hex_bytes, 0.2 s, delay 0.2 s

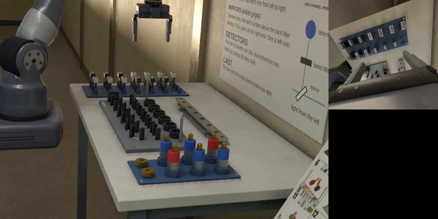R -28 297 1839, 0 100 0, 96 0 28, 110. Base. Camera 505, 2 29 96, 100 -6 0

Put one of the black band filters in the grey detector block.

7F57AC8908008008005D1800800800
